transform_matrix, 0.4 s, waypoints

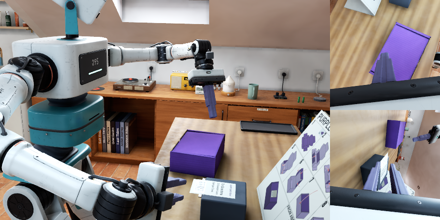R 507 -323 951, 25 91 -34, 8 33 94, 26. L 537 133 1007, 27 -43 -86, -85 -52 0, 0. Base. Camera 635 -1014 1350, -22 93 -28, 97 24 2
right matrix: -0.965 0.084 0.250 0.507 0.263 0.332 0.906 -0.323 -0.007 0.939 -0.343 0.951; gripper: 0.026
left matrix: 0.452 -0.851 0.266 0.537 -0.736 -0.524 -0.428 0.133 0.504 -0.002 -0.864 1.007; gripper: 0.000
base: 0.000 0.000 0.000

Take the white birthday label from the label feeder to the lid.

right matrix: -0.948 0.044 0.316 0.522 0.319 0.122 0.940 -0.269 0.003 0.992 -0.129 0.918
